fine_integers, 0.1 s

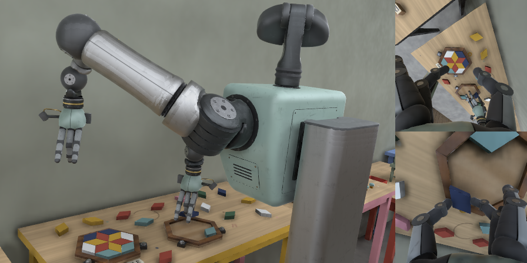R 488 -111 58, 0 -1 -100, -51 86 -1, 34, tips 0 -27 145, 23 83 143, 0 25 146, -23 84 143. L 583 320 302, 0 0 -100, 83 -55 0, 47, tips 0 34 145, 23 -103 129, 0 -31 147, -23 -103 129. Base. Camera -505 818 646, 72 -67 -20, -67 -74 10
48836,-11072,5773,8243,-30288,116,3436,0,-2679,14464,2303,8322,14309,0,2527,14601,-2303,8444,14257,58260,32032,30193,-27658,-14891,79,4708,0,3361,14504,2303,-10316,12862,0,-3118,14690,-2303,-10316,12862,0,0,0

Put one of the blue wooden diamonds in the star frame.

48819,-11114,5506,8235,-30366,78,1949,0,-2106,14302,2303,8205,14368,0,1659,14337,-2303,8406,14253,58194,31941,30260,-27645,-14883,60,4679,0,3339,14506,2303,-10335,12900,0,-3105,14698,-2303,-10335,12900,1,-8,3
